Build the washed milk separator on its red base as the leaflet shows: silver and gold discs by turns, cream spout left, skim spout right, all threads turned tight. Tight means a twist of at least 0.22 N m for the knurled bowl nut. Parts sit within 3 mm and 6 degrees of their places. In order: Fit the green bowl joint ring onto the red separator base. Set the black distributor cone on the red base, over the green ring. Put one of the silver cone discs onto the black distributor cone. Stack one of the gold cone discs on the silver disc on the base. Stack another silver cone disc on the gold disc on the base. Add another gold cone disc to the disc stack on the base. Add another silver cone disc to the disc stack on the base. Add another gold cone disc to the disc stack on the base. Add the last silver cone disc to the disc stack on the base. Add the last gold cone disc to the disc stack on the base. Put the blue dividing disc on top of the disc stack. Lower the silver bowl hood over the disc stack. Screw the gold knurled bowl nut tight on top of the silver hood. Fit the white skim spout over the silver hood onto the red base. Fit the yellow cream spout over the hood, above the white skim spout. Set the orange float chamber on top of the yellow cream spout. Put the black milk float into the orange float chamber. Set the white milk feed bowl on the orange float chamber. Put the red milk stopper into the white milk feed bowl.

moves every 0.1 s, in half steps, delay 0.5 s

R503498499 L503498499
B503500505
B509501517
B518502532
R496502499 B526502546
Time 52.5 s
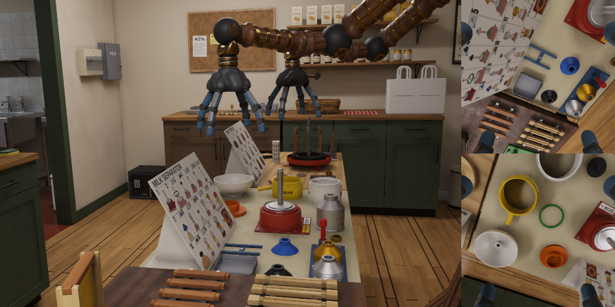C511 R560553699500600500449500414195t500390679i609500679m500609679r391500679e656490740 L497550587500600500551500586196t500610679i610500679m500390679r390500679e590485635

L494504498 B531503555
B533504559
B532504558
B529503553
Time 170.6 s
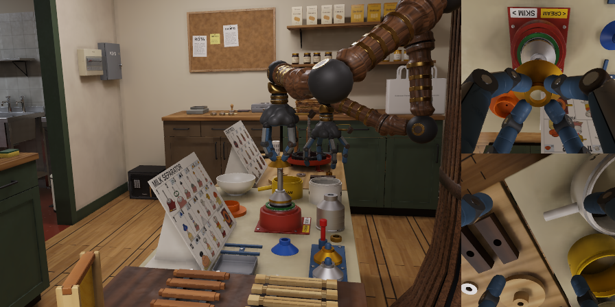C511 R600610727501600500401501485148t500416679i584500679m500584679r417500679e677568664 L539582625500600500556500417030t500524678i525500678m500474678r474500678e561515523

L502538501
L502538501
L504550501e506512506
L502562501
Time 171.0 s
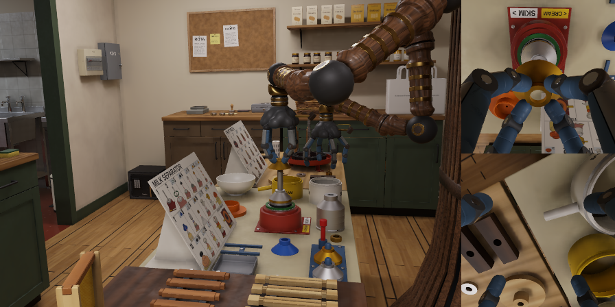C511 R600610727501600500401501485148t500416679i584500679m500584679r417500679e677568664 L539585625500600500556500417031t500524679i525500678m500474678r474500679e562518523

L502562501
L502550501
L502534501i498500500
L502522501t500496498i498500499
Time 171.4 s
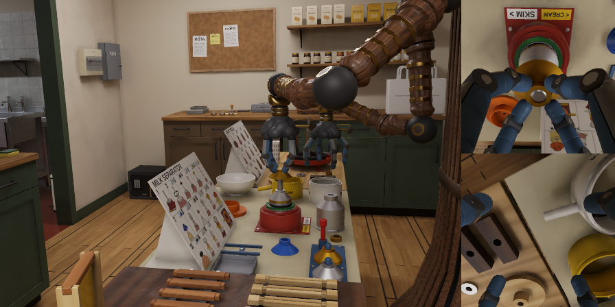C511 R600610727501600500401501485148t500416679i584500679m500584679r417500679e677568664 L539594625500600500556500417030t500524679i525500678m500475678r474500679e564521524

hold
L502502501i498500499m499504498
hold
hold
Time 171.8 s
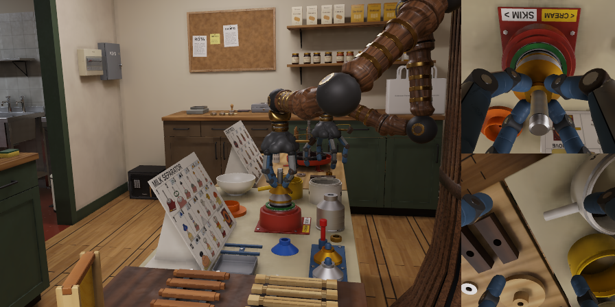C511 R600610727501600500401501485148t500416679i584500679m500584679r417500679e677568664 L539606625500600500556500417030t500525679i525500678m500475678r474500679e566524525

Lt500497499m499503499r502500499
Lt500499500i499500500m500501500r501500500
Lt500501500i501500500m500499500r499500500
Lt500501500i502500500m500499500
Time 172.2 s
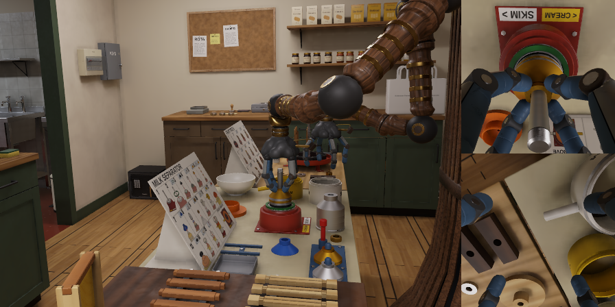C511 R600610727501600500401501485148t500416679i584500679m500584679r417500679e677568664 L539609625500600500556500417031t500525679i525501678m500474678r474501679e567525525

Lt500502500i502500500m500498500r498500500
Lt500503500i503500500m500497500r497500500
Lt500507499i506500500m500494500r494500500
Lm500496500r496500500
Lt500503500m500497501
hold
Lm500499500
hold
L502494501i500499501
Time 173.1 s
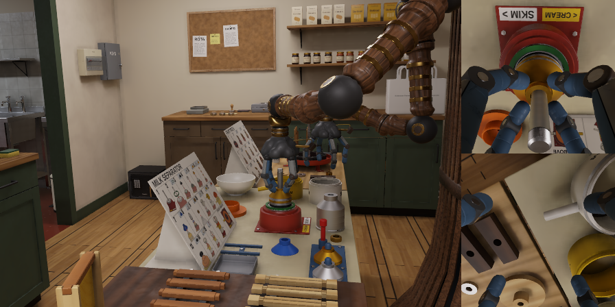C511 R600610727501600500401501485148t500416679i584500679m500584679r417500679e677568664 L539609625500600500556500417044t500532678i531501678m500469678r468501679e567525525

L502476501
L502452501
L503422499e478470496
L503402499e472460494
L504392495e473458492
L505392487
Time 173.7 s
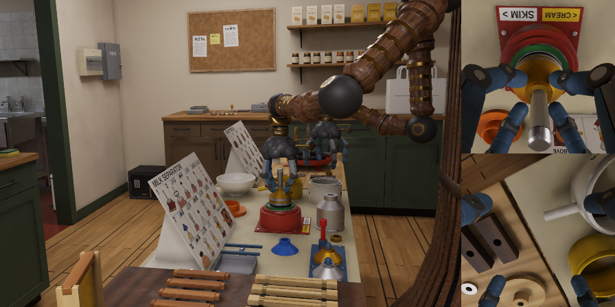C511 R600610727501600500401501485148t500416679i584500679m500584679r417500679e677568664 L539607625500600500556500417045t500533679i533500679m500468678r468501679e567525525

L508404467
L512424445
L516460421
L518498402e549488418
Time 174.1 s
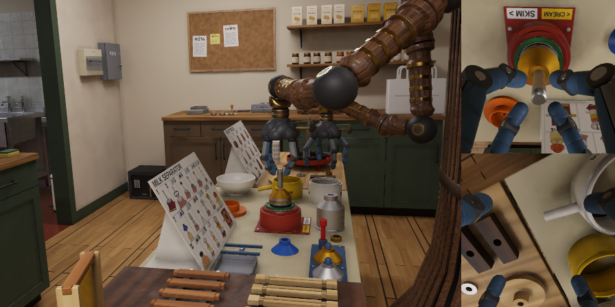C511 R600610727501600500401501485148t500416679i584500679m500584679r417500679e677568664 L539587624499600500556501417045t500533679i532500679m500468678r468501679e562517522

L521528397e563494414
L521544401
L520550405
L519552407498500499500
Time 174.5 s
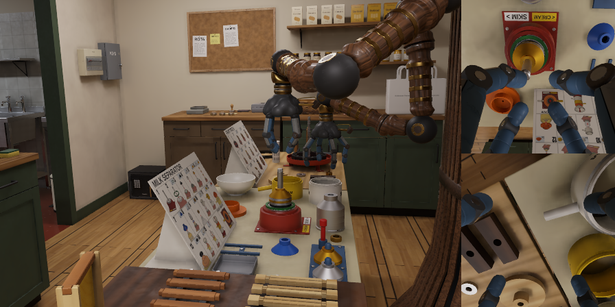C511 R600610727501600500401501485148t500416679i584500679m500584679r417500679e677568664 L541572613499600501556501417045t500532679i532500679m500468678r468501679e565512511

L521552408
L521552408
L521550408e571484445
L519550407
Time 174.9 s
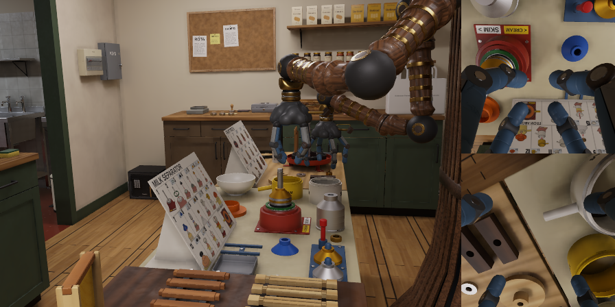C511 R600610727501600500401501485148t500416679i584500679m500584679r417500679e677568664 L546580591499600501555501417045t500532679i532500679m500468678r468501679e581512493

L519552407
L520552409
L520552409
L519550407
